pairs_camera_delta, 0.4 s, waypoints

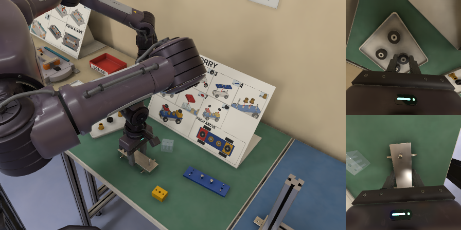R -121 146 1021, -4 75 66, -62 50 -60, 44. L -115 -136 1307, -5 75 66, -14 65 -75, 31. Base. Camera 807, 4 -74 -67

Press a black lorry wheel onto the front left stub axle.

R: position x=+0 y=-11 z=-8 rotation rx=+0.3 ry=+0.5 rz=+1.3 grip=-10 | L: position x=+0 y=+0 z=+0 grip=-30 | base forward=+0 left=+0 turn_left=+0.0
